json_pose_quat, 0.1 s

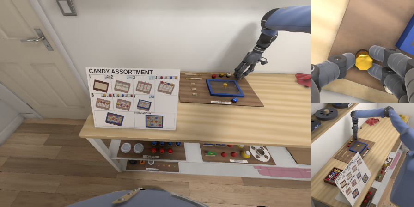R 930 -529 36, -3 7 -100, -39 92 8, 19, tips 0 -22 177, 15 20 179, -15 20 178. Base. Camera 135 2 555, 66 8 -75, 11 -99 -1
{"arm": {"position": [0.930, -0.529, 0.036], "rotation": [0.009, 0.201, -0.979, -0.040], "gripper": 0.019, "thumb": [0.000, -0.022, 0.177], "index": [0.015, 0.020, 0.179], "middle": [-0.015, 0.020, 0.178]}, "base": [0.000, 0.000, 0.000]}

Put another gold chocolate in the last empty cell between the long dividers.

{"arm": {"gripper": 0.003, "thumb": [0.000, -0.012, 0.173], "index": [0.015, 0.013, 0.176], "middle": [-0.015, 0.014, 0.176]}}
